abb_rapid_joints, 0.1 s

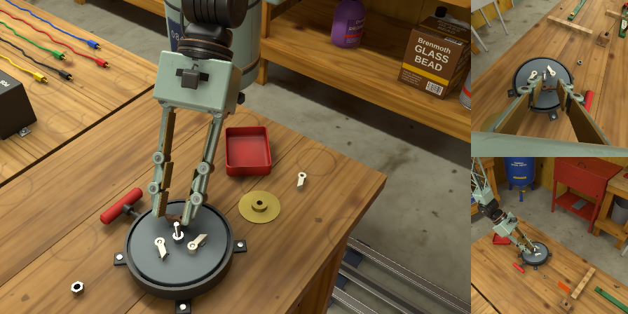R joints -44 40 131 28 -34 -7, 656 479 81, 63 24 -74, 36 -93 0, 39. Torso joints 151. Camera 963 853 660, -55 -45 -70, -62 78 -1
MoveAbsJ [-43.9,39.9,130.6,28.3,-33.6,-6.9], vmax, fine, tool0;
g_MoveTo 38.8;
Set_torso [150.7];

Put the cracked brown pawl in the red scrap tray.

MoveAbsJ [-44.2,36.8,131.5,29.2,-31.1,-8.6], vmax, fine, tool0;
g_MoveTo 29.2;
